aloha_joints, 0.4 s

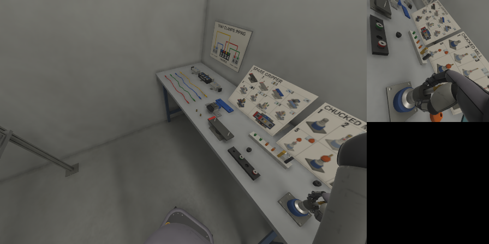R joints 125 -5 -44 120 -60 53 53, 433 -336 105, 0 1 -100, 100 1 0, 29, tips 12 18 104, 20 59 105, 5 59 105, -9 36 47. Torso joints 786. Base. Camera 116 39 657, 56 35 -75, 53 -85 0
[2.175, -0.080, -0.760, 2.095, -1.049, 0.931, 0.933, 0.36, 0.012, 0.018, 0.104, 0.020, 0.059, 0.105, 0.005, 0.059, 0.105, -0.009, 0.036, 0.047, 0.786, 0.000, 0.000, 0.000]

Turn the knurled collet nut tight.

[2.253, -0.284, -0.553, 2.157, -0.447, 0.250, 1.357, 0.17, 0.017, 0.044, 0.096, 0.019, 0.048, 0.102, 0.005, 0.047, 0.101, -0.009, 0.036, 0.047, 0.787, 0.000, 0.000, 0.000]
